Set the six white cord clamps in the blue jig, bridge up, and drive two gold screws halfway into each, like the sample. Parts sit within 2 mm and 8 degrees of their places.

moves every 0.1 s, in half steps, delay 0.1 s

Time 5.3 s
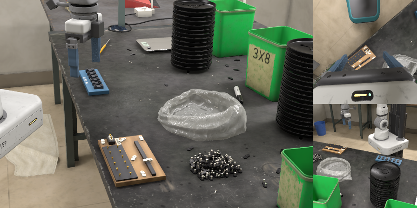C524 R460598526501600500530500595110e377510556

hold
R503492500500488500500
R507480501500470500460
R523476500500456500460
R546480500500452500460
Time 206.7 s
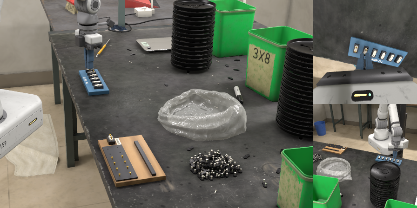C524 R445641644500600500562500422004e402520591

R500506500
R500506500
R500504500
R500502500
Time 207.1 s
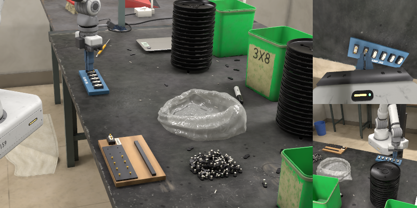C524 R445643644500600500562500422004e402521592

R500502500
R500504500
hold
hold
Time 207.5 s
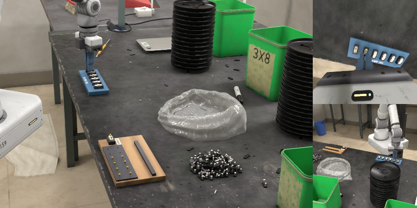C524 R445643644500600500562500422004e402521592

R500504500500546500500
R500504500500594500500
R499504502500614500500
R499504502498614499500
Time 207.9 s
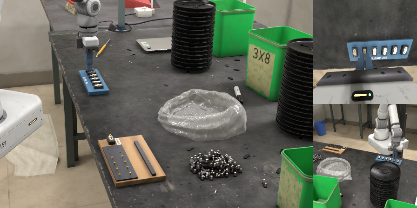C524 R445643645500600500514500401004e402521592

R499504502498614499500
R500504500500616500500
R500504500500616500500
R500504500500616500500
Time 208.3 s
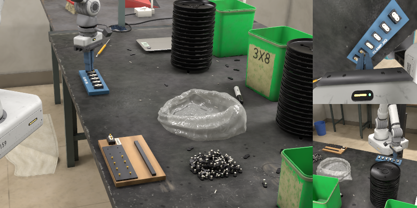C524 R445643645500600500436500423004e402521592

R502504501500616500500
R502504501500616500500
R502504501500614500500
R500504500500614500500
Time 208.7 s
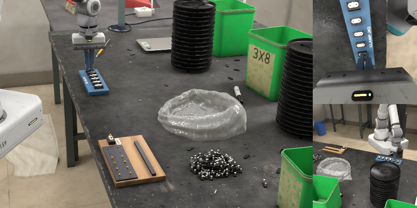C524 R445643645500600500400500495004e402521592

R501504498500616500500
R501504498500616500500
R501504498500616500500
R501504498498616499500
